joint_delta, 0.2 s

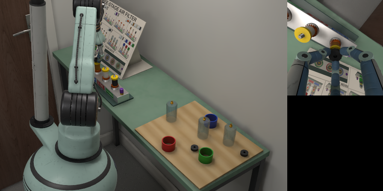R joints -58 38 81 -8 58 -30, 300 490 970, 0 -1 -100, -3 100 -1, 23, tips 0 -19 147, 18 10 146, -16 11 146. Torso joints 283. Base. Camera -465 -1045 1991, 45 67 -59, 83 -56 -1

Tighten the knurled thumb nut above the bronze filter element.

R501502497504502776485t500514494i483492491m514488492 B500500500
